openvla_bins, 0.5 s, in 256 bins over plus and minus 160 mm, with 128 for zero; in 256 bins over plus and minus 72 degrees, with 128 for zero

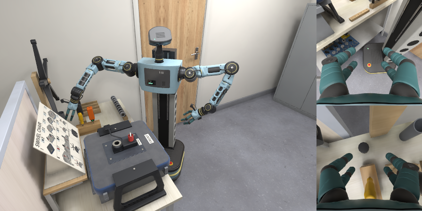R -696 80 1418, -44 81 39, -21 -52 83, 72, tips 18 -44 131, 19 44 131, -19 44 131, -19 -44 131. L 208 104 1410, -74 38 56, 35 -50 80, 59, tips 19 38 131, 19 -37 131, -19 -37 131, -19 37 131. Base. Camera 1635, -2 -85 -52

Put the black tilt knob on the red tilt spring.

110 177 139 131 111 108 165 128 128 128 128 128 128 128 128 128 128 128 128 128 128 128 128 128 128 137 128 128 128 128 128 128 128 128 128 128 128 128 128 128 128
